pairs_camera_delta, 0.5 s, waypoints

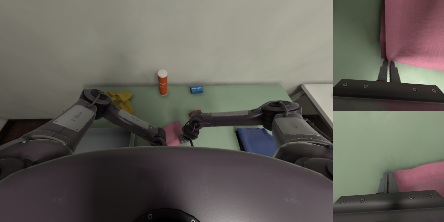R 129 204 760, 1 47 88, -96 25 -13, 2. L -35 285 718, 0 46 89, 87 -44 22, 5. Base. Head 0 62. Camera 783, 0 -47 -88

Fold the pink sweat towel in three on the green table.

R: position x=-5 y=-25 z=-25 rotation rx=+0.4 ry=-3.6 rz=-6.0 grip=+4 | L: position x=-8 y=-28 z=-22 rotation rx=-0.6 ry=+0.4 rz=+0.8 grip=+2 | base forward=+0 left=+0 turn_left=+0.0
